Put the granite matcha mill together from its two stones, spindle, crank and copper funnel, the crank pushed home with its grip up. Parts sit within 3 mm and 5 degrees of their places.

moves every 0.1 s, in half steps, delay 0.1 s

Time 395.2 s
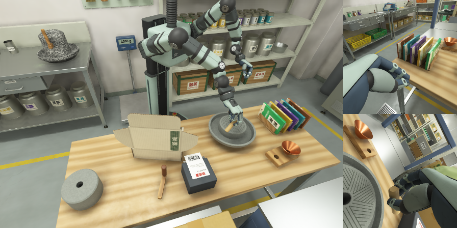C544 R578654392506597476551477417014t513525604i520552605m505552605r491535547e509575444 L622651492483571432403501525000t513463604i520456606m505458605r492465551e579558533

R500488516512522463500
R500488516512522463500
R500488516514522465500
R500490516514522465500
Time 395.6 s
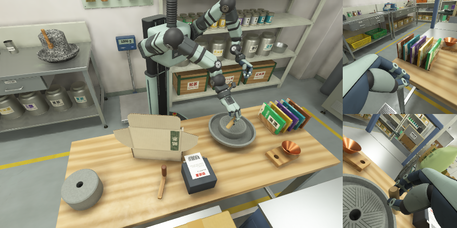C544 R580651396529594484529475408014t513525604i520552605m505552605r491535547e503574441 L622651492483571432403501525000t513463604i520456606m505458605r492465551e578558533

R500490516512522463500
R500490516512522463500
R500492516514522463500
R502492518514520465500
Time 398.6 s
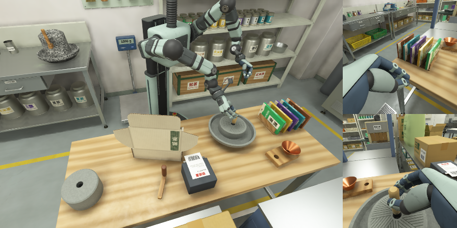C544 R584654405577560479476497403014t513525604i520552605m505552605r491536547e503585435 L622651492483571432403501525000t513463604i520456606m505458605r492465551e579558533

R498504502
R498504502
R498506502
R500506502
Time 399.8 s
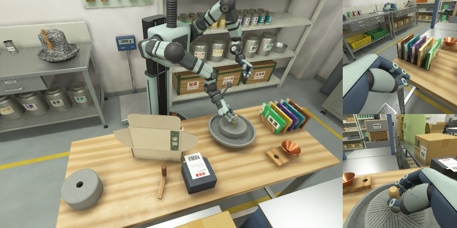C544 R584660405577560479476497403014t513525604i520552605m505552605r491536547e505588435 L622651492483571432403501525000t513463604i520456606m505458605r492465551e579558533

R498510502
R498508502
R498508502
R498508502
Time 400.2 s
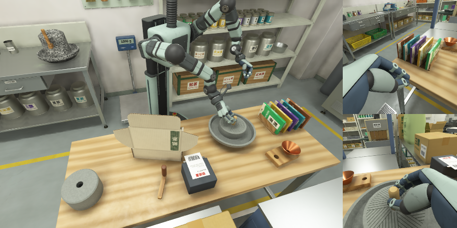C544 R584662405577560479476497403014t513525604i520552605m505552605r491536547e505590435 L622651492483571432403501525000t513463604i520456606m505458605r492465551e579558533

R498508502
R498508500
R498506500
R500504502
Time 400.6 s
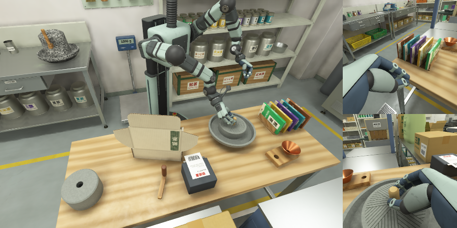C544 R584664405577560479476497403014t513525604i520552605m505552605r491536547e506591435 L622651492483571432403501525000t513463604i520456606m505458605r492465551e579558533

hold
R498498502
hold
hold
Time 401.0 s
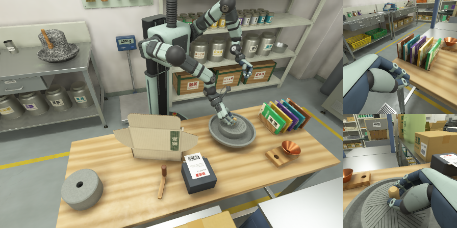C544 R584665405577560479476497403014t513525604i520552605m505552605r491536547e506591435 L622651492483571432403501525000t513463604i520456606m505458605r492465551e579558533

Rt500507498i499496499m500496499
Rt499500500i500499500m500499500
Rt500499500i500501500m500501500
hold
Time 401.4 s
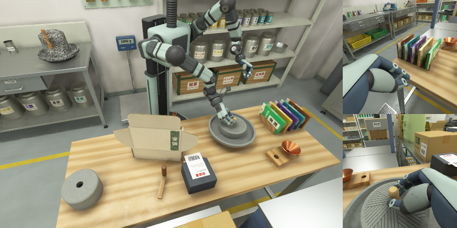C544 R584665405577560479476497403016t512523604i520552605m505552605r491536547e506591435 L622651492483571432403501525000t513463604i520456606m505458605r492465551e579558533

Rt500500499i500501500m500501500
Rt500499500i500501500m500501500
Rt500495500i500505500m500506500
Rt500493500i500507500m500508500r500499504
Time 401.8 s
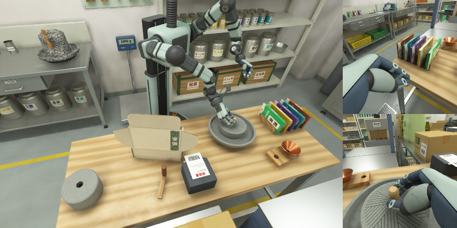C544 R584665405577560479476497403019t512522604i520554605m505554605r491536547e506591435 L622651492483572432403501525000t513463604i520456606m505458605r492465551e579558533

Rt500495500i500506500r500498505
Rt500498500i500504500r500498506
Rr500499504
Rm501500500r500499503
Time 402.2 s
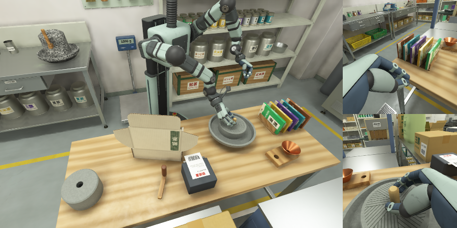C544 R584665405577560479476497403032t512517604i520561605m505561605r491534553e506591435 L622651492483571432403501525000t513463604i520456606m505458605r492465551e579558533

hold
Rr500500501
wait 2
R487474505t500496500i500504500m500504500e485490492
R475448507500498500500t500493500i500507500m500508500
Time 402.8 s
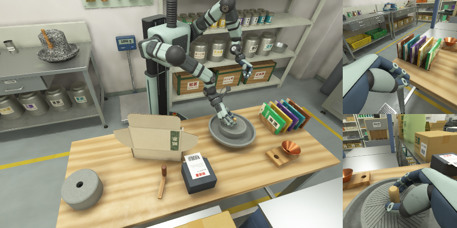C544 R584665406577560479476497403032t512517604i520562605m506561605r491534555e506591435 L622651492483571432403501525000t513463604i520456606m505458605r492465551e579558533

R468426500500494500500t500490500i500510500m500510500
R466410494500488498500t500489500i500511500m500511500
R467402488502482498500t500489500i500511500m500511500
R468400484502480498500t500489500i500511500m500511500
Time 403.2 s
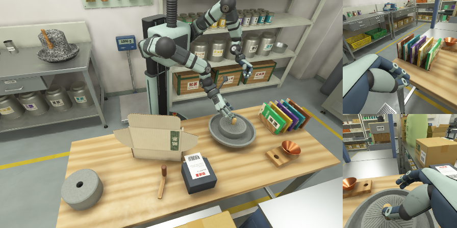C544 R577647405579560485483498402056t512505604i520574605m506574605r491534555e495581432 L622651492483571432403501525000t513463604i520456606m505458605r492465551e579558533

R468400484502480498500t500489500i500508500m500511500
R470400484502480498500t501489499i500507500m500511500
R470398484502480496500i500506499
R470398484500480496500i500505499e417492504
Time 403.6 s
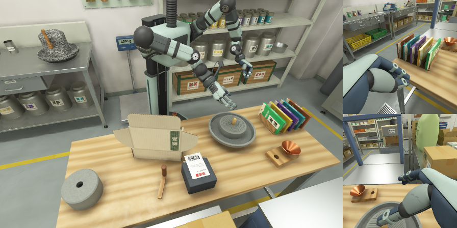C544 R571626402581559498498499400080t513491604i520586605m506588605r491534555e473570432 L622651492483571432403501525000t513463604i520456606m505458605r492465551e579558533

R472406485500482498500e433498506
R474414485502482498500
R477424489502484498500
R481434492500488498500
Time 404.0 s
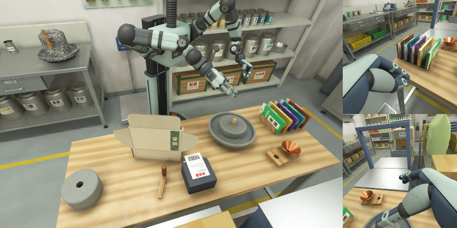C544 R564606398582557510512500401080t513489603i520589604m506590605r491534555e457569433 L622651492483572432403501525000t513463604i520456606m505458605r492465551e579558533

R485446492500490498500
R489458495500492500500
R494476499500496500500
hold
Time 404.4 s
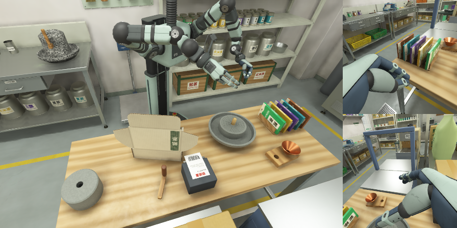C544 R561595397581556516519500402080t513489603i520589604m506590605r491534555e452568435 L622651492483572432403501525000t513463604i520456606m505458605r492465551e579558533

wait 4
R500500504
hold
hold
R500498504
hold
B500498500
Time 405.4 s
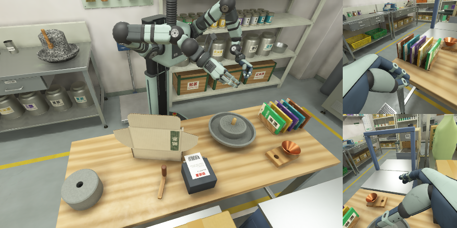C544 R562595397581556516519501402080t513489603i520589604m506590605r491534555e451568435 L622651492483572432403501525000t513463604i520456606m505458605r492465551e579558533

B499494500
B497488500
B495481501
B493475501
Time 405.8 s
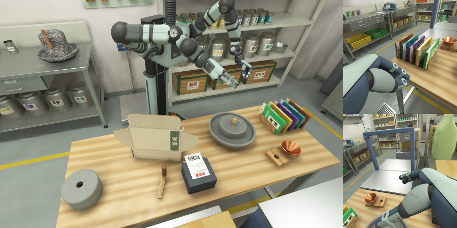C544 R559595396581557516519500402080t513489603i520589604m506590605r491534555e449568434 L620651490483571432403500525000t513463604i520456606m505458605r492465551e576558531

B492469501
B491464500
B489458501
B488453501
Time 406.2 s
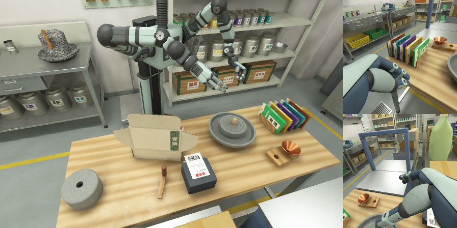C544 R546595388581556516519500402080t513489603i520589604m506590605r491534555e438568426 L607651483483571432403501525000t513463604i520456606m505458605r492465551e565558525

B487449501
B486445501
B485441502
B485438502
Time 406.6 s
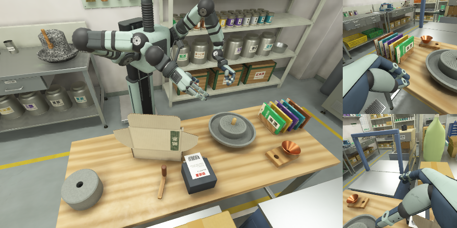C544 R527595375581556516520500402080t513489603i520589604m506590605r491534555e419568414 L586651470483571432403501525000t513463604i520456606m505458605r492465551e545558513

B484436501
B483436501
B483434502
B483433502
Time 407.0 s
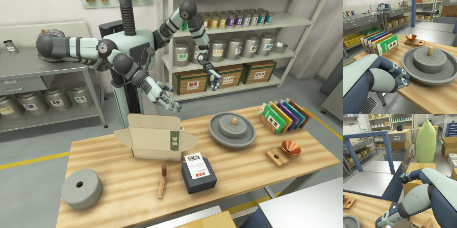C544 R503595360581556517520501402080t513489603i520589604m506590605r491534555e395568399 L562651455484572432403501524000t513463604i520456606m505458605r492465551e521558498

B483434501
B484436501
B484437502
B485439502
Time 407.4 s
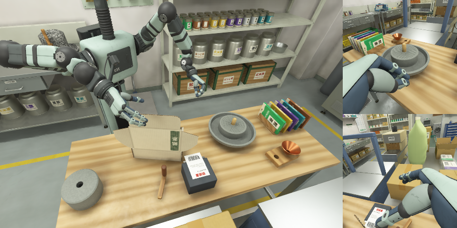C544 R478595344581556517520501402080t513489603i520589604m506590605r491534555e370568382 L537651439484572432403501524000t513463604i520456606m505458605r492465551e496558482

B485441501
B486445501
B487449501
B488453501
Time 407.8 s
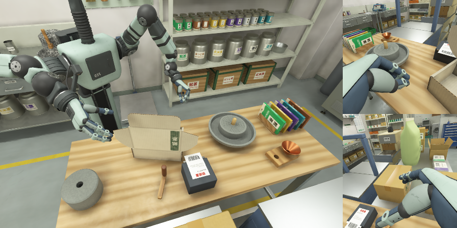C544 R456595330581556518521501402080t513489603i520589604m506590605r491534555e348568367 L515651426484572432403501523000t513463604i520456606m505458605r492465551e473558468

B489458501
B491463501
B492468501
B493474501
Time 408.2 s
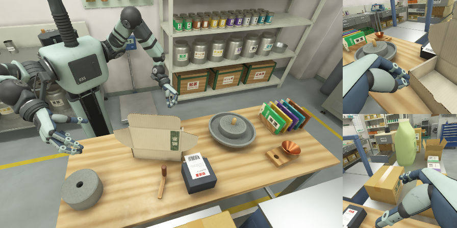C544 R441595320581556518521500402080t513489603i520589604m506590605r491534555e332567357 L500651416485572432403501523000t513463604i520456606m505458605r492465551e457558457

B495481500
B497488500
B499494500
hold
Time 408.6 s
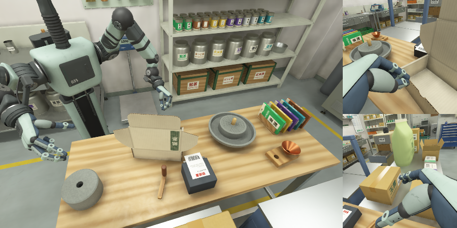C544 R435595316581556518521501402080t513489603i520589604m506590605r491534555e325567351 L493651412485572432403501523000t513463604i520456606m505458605r492465551e449558452

hold
hold
hold
hold
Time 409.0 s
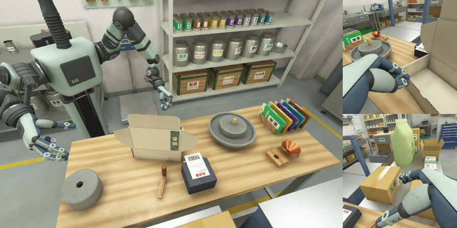C544 R436595316581556518521500402080t513489603i520589604m506590605r491534555e324568351 L494651412484571432403501523000t513463604i520456606m505458605r492465551e449558452

hold
hold
R500500502 L496500502m500503499
R492514499500496500500 L474500501498502502500t500502501i500497501m501497501
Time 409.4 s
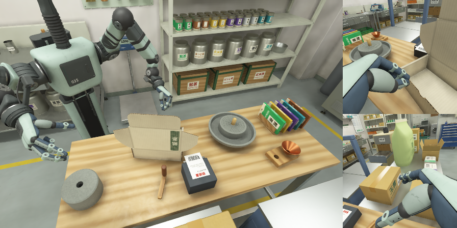C544 R435595316581556518521500402080t513489603i520589604m506590605r491534555e324568351 L493651412485572432403501523000t513463604i520456606m505458605r492465551e449558452

R482528496500490498500 L448500496496504502500t499522503i502479503m501478504r500501502
R477540491500486498500 L427500487494506501500t500539501i502463501m501463502r500501504
R473548487502484498500 L416502480494508503500t500542497i500465498m500463499r500501504
R471556486502480498500 L411506471494508503500i498475496
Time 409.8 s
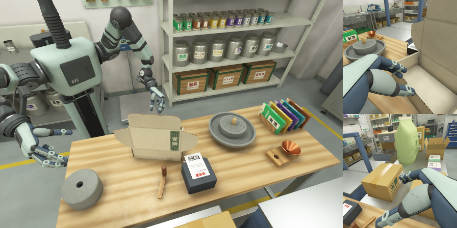C544 R432602314579556524529501404080t513489603i520589604m506590605r491534555e320572349 L481651410481569430403500526048t512490607i522428608m506430609r492466554e447557451

R469562486502478498500 L407510467492508503500m499486497
R469564486502478496500 L408510463492510503500e483506478
R469562486500478496500 L412510459493510505500e489502491
R469562486500478496500 L414512457493508505500t500501500e483500488
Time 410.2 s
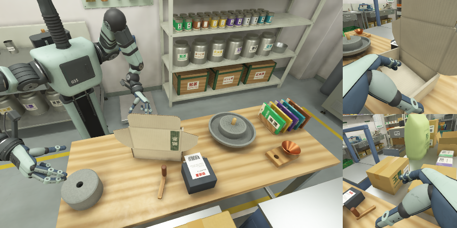C544 R425616311575553538544502410080t513489603i520589604m506590605r491534555e314583346 L461653401475565428405500533081t513510603i520413605m505411606r492466555e442558446

R471562488502478498500 L417512456492508503500e470502478
R471560488502480498500 L421510454494508501500e459506473
R471556486502480498500 L429510453494506503500e459508469
R473556487502480498500 L430512449494506503500e480520469
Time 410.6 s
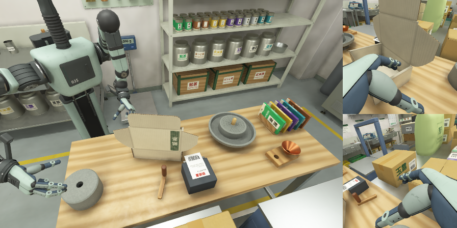C544 R419630308569552550558502419080t513489603i520589604m506590605r491534555e313591344 L442656390469560426408499538081t512511603i520412605m505410605r492466555e436558442

R473560489500480496500 L428514443494508503500e512540471
R473562489500478496500 L435514434492508503500e539554475
R473560487502478498500 L445516425492508503500e551564478
R475558489502480498500 L459516419492508503500e546562483
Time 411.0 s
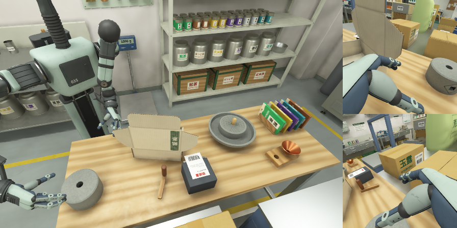C544 R412644304561550561571501429080t513489603i520589604m506590605r491534555e316597342 L427659376462555425410499544081t512511603i520412605m505410605r492466555e437566436

R475554491502482498500 L472516412492508503500e536560484
R477548491502484498500 L490514414494508503500e528554487
R479542491500486496500 L508514420494508501500e518546488
R483538494500488498500 L520510434494508501500e505534489
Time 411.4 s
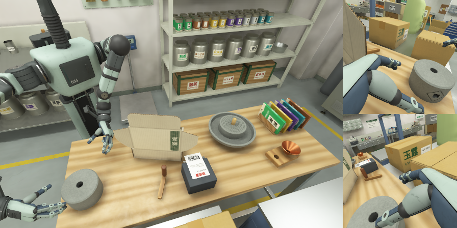C544 R407656302553548570580501439080t513489603i520589604m506590605r491534555e323606339 L422662356457550424413499549081t512511603i520412605m505410605r492466555e446579433

R484534496500488498500 L525508445496506502500e511534493
R486526498500490498500 L524506454496504502500e513534495
R488524499502492500500 L522504464e507526495
R492514501 L512502481498502500500
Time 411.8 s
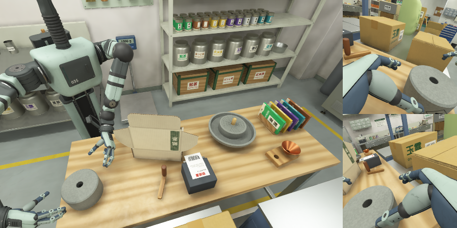C544 R403663300547547574584500446080t513489603i520589604m506590605r491534555e328616339 L428664344454547425414500552081t512511603i520412605m505410605r492466555e448587431

R496504503500498500500 L505498495
L500498502
hold
hold
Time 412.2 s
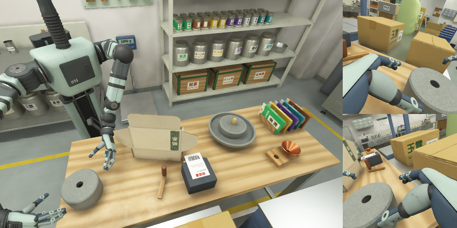C544 R402665300546547575585500448080t513489603i520589604m506590605r491534555e331620339 L429665342454547425415500552081t512511603i520412605m505410605r492466555e448588430

hold
hold
R501494506
hold
hold
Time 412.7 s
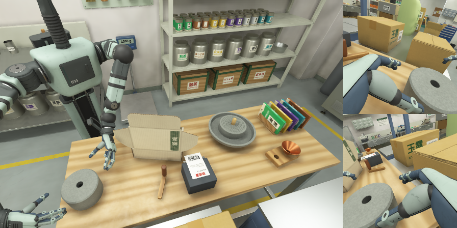C544 R402664300546547575585500448080t513489603i520589604m506590605r491534555e330619339 L429665342454547425415500552081t512511603i520412605m505410605r492466555e448588430

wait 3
R501510508 L496510500
R501524512 L493524493e503534492
R500534514 L489534489e507548493
R502536514 L489536489e501550490
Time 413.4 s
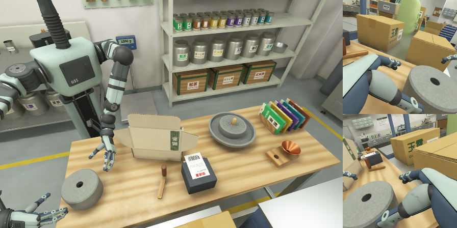C544 R403667301546547575585500448080t513489603i520589604m506590605r491534555e331621339 L428667341454547425415500552081t512511603i520412605m505410605r492466555e448591429

R504538517 L485536488e497550490
R506536521 L484536486e497552492
R509530527 L484528482e493548491
R513520530 L483520478e491544493
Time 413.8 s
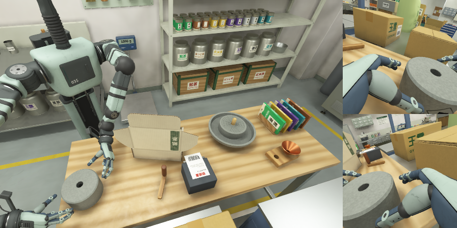C544 R403676303546547575585500448080t513489603i520589604m506590605r491534555e332626340 L425676337454547425415500552081t512511603i520412605m505410605r492466555e448602428

R513510530 L481512476e491540495
R515502530 L483504478e491532495
R513498528 L482498482e489526493
R511498527i501497501 L482498482e490520497
